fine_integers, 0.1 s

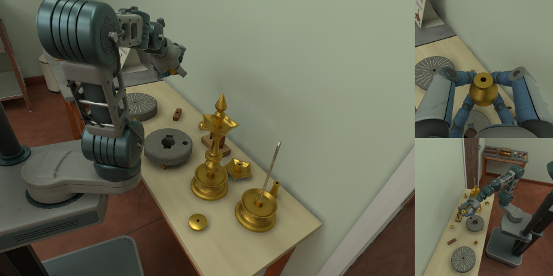R 476 282 326, 50 61 -61, 48 -79 -38, 41, tips 0 -28 157, 27 0 157, 0 32 158, -33 0 158. Base. Camera 178 -577 698, 38 70 -61, 90 -41 10
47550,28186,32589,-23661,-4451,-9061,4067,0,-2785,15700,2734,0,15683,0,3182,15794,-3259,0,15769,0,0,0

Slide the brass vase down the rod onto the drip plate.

48991,22877,35065,-23724,-3085,-9501,2613,0,-519,14543,-461,100,13885,-300,-519,13793,343,100,13869,0,0,0
